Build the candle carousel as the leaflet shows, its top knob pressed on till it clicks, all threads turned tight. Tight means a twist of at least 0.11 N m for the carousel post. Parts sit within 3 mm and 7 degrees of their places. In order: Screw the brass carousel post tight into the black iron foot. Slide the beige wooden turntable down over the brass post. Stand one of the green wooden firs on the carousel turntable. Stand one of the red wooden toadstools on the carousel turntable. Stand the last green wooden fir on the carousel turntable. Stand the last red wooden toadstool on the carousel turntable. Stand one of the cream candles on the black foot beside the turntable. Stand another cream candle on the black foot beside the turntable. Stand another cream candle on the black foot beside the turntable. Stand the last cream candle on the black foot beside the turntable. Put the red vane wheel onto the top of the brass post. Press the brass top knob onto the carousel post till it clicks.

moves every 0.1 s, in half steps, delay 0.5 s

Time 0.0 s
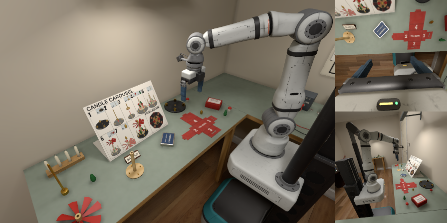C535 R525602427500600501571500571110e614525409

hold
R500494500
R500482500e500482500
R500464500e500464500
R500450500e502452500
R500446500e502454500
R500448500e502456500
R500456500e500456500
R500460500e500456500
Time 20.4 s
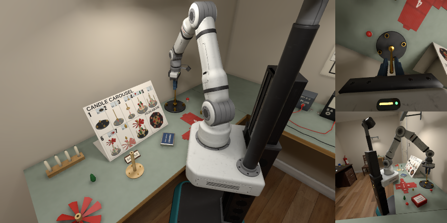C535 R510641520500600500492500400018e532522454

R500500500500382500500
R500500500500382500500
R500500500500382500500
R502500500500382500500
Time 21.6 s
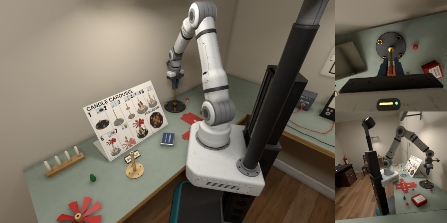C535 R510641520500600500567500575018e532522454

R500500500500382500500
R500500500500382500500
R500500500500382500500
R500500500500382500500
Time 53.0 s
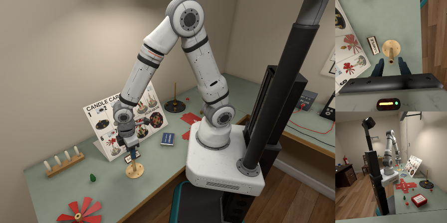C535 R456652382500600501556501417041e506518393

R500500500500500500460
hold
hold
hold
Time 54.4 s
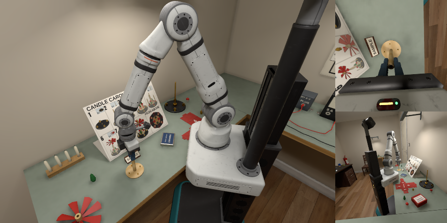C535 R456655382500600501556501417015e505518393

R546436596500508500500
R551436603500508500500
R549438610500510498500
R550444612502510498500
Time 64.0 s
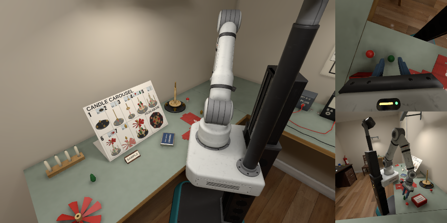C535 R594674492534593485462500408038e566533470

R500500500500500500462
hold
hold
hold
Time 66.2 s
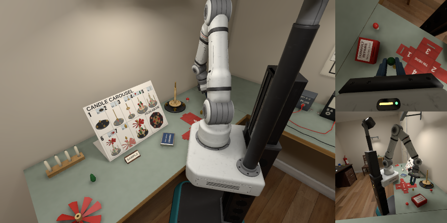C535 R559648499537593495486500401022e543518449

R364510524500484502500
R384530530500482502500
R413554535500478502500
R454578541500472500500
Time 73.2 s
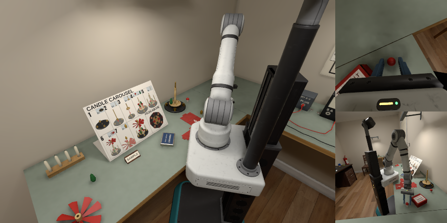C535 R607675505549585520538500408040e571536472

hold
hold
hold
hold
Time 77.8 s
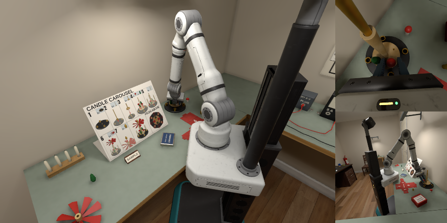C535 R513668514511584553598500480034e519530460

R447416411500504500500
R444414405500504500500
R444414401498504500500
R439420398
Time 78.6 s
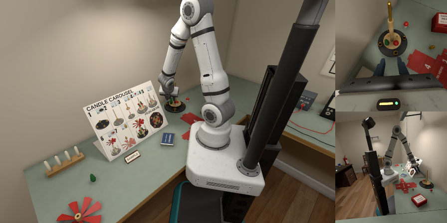C535 R499643489512584553597500477034e525513427

R416496384500474500500
R416514384498468500500
R416528386498464500500
R414538386498462500500
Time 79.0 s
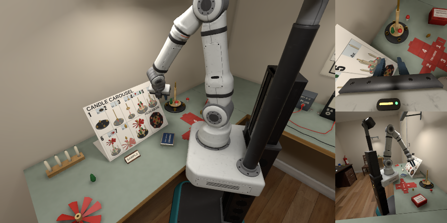C535 R486631467510584553598500482034e532509412

R414544386498460500500
R414546388498458500500
R416546388498458500500
R416546386498458502500
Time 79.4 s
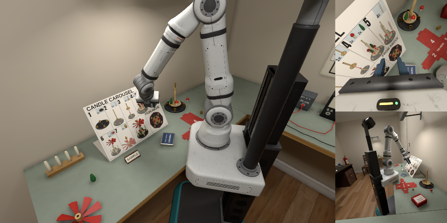C535 R469632444499584554600500502034e526510406

R416548386500458502500
R416548386500458500500
R416548386498458500500
R416546386498458500500
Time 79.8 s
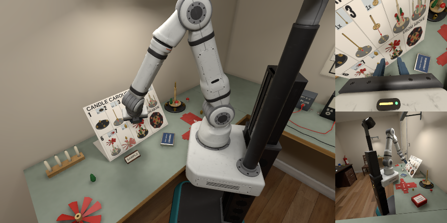C535 R452641422485585551595499530034e512514399

R416546386498458500500
R418546388498458500500
R425542395498462500500
R439534416500468502500
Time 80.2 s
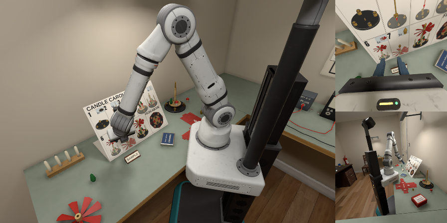C535 R435650399471585545583499556034e499522388

R456524440500478502500
R474514464498486500500
R488506485498494500500
hold
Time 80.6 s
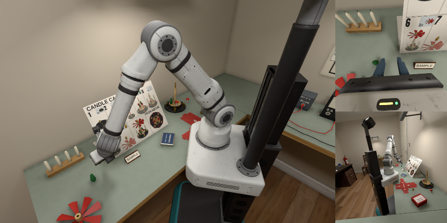C535 R419659377460585534565499576034e490532377

hold
hold
R496518502500500500504
R492536505
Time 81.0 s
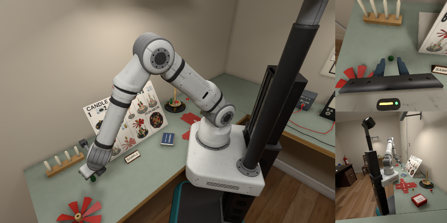C535 R413662368456585530556500583034e486536373

R487556507
R485562510
R489556509
R491540507
R494520505
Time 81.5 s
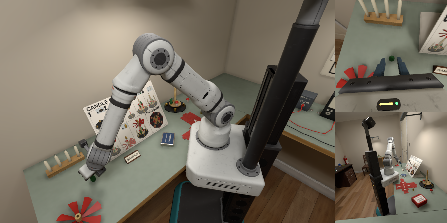C535 R413664368456585530556500583038e484538373

R498506502
hold
hold
hold
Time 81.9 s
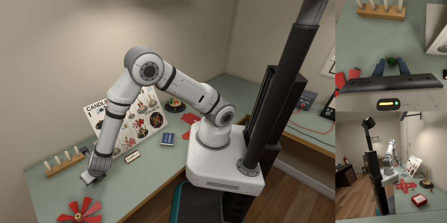C535 R410676370456585530556500583038e477546371

R500500500500500500462
hold
hold
hold
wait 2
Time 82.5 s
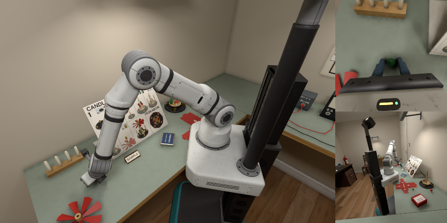C535 R409677370456585529556500583038e477547371

R502496500
R502480500
R502462504
R514444519500498500500
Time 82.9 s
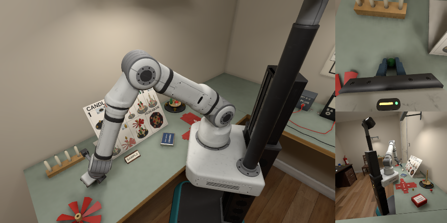C535 R409677370456585529556500583022e477547371

R528432537500496500500
R542420558500492500500
R552410571500492500500
R558406578500492500500
R560404580502492500500
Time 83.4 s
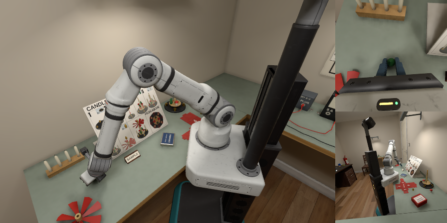C535 R410672371456585529556500583022e480542373

R560404580502490500500
R560404580500490500500
R561408584500490500500
R563414586500490498500
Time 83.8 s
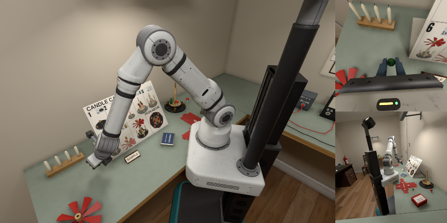C535 R419656383454585527551500586022e495526385

R561426588502490498500
R561438586502488500500
R554454579500488500500
R545466568500490500500
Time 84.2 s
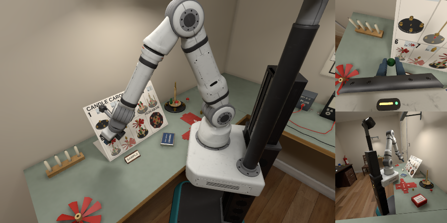C535 R431636399452585523545501589022e518512398

R538476558502490500500
R538480556502490498500
R540484556500490498500
R538488556500490500500
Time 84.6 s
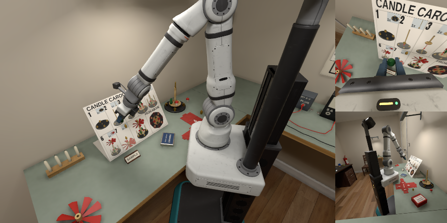C535 R444622416450585520537500593022e541507404

R536492557500490500500
R538492558502490500500
R543494566502488500500
R548498574500486500500
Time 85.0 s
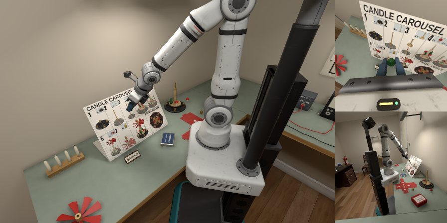C535 R453617429449585516531500595022e551507404

R553502581500486500500
R564506592502484500500
R575508603502482500500
R585512608502480500500
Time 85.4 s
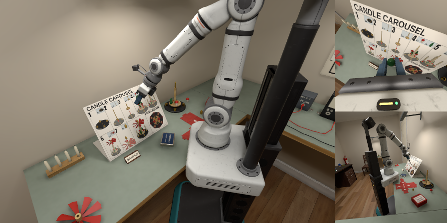C535 R460616440448585513525500597022e555507401

R589516607502480498500
R593520601502480498500
R596524597502482498500
R600528594502482498500
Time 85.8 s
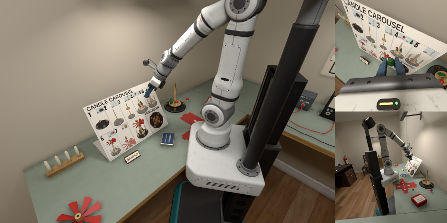C535 R473616457447585507514500599022e552507402

R604530590500482498500
R602538588500480498500
R595550587500478498500
R577570587502474498500
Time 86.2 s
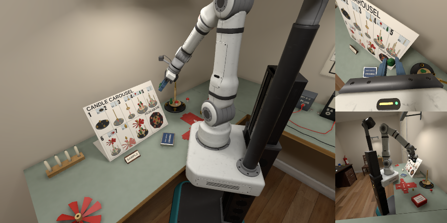C535 R491619478446584500501500600022e546508416

R559588584502468498500
R530606577500462498500
R505614570500460498500
R481614554502462498500
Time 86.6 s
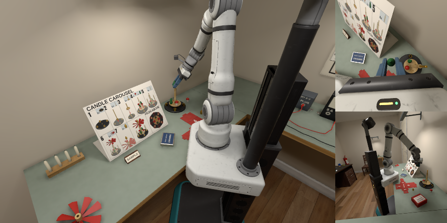C535 R511625496446584493488500599022e548512437

R470602541502466498500
R473576527502474498500
R480550516502484500500
R491524507502492500500
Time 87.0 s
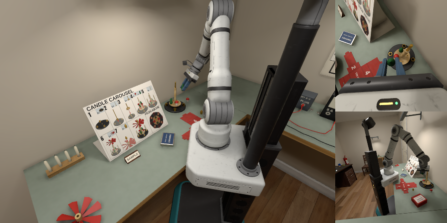C535 R521643513449584481465500594022e550527465

R496508500
hold
hold
R502508502
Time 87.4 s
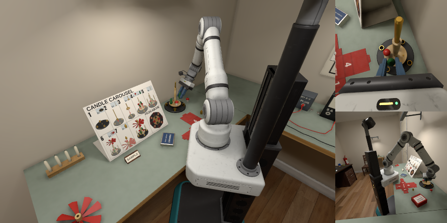C535 R517661521455585471446500584022e546541479

R503518506502500498500
R503522506
R500520502
R500518500
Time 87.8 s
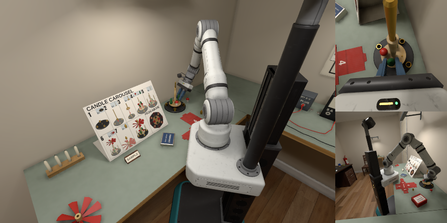C535 R516663521456585471444500583022e545542480

R500516500
hold
hold
R500504500
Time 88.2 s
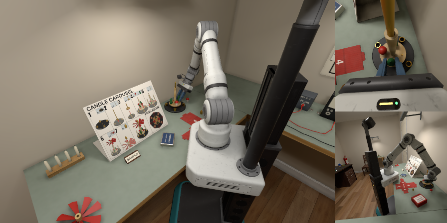C535 R516666522457585471444500583022e545544482

hold
R500504500500502498500
R500502498500510498500
R502500496500520498500
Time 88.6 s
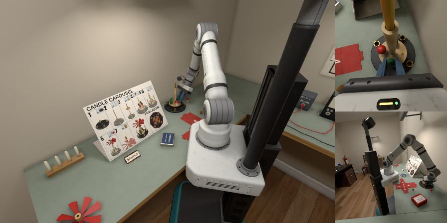C535 R516669522457586471444500583022e545545483

R501500492500536500500
R501500488500550500500
R501500486500558500500
R499500486500562500500
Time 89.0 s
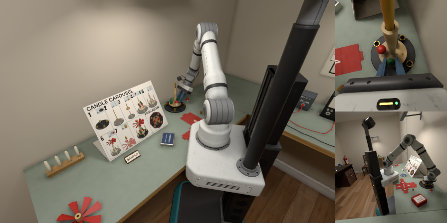C535 R516669522457586472446500584022e545545483

R497500488500562500500
R495500488500564500500
R493500489500564500500
R491498489500562500500
